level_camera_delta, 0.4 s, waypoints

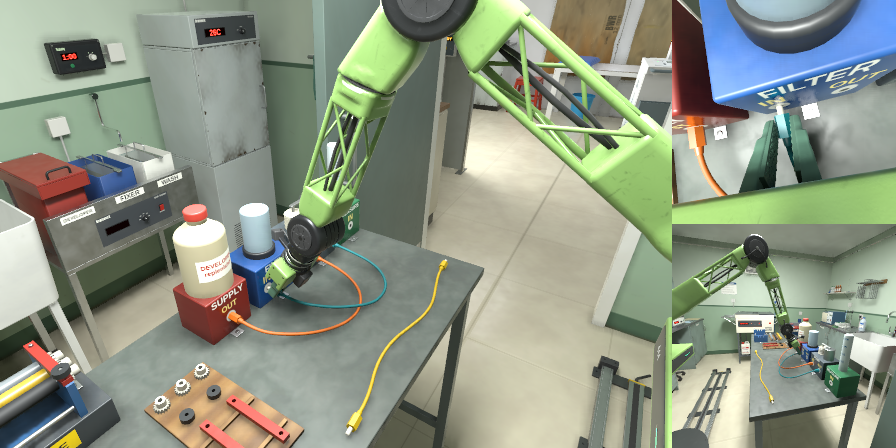R -156 622 783, -45 85 26, 57 5 82, 17. Base. Camera 662, -1 49 87, 100 2 0

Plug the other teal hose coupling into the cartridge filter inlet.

R486500510500500500483 B500501500
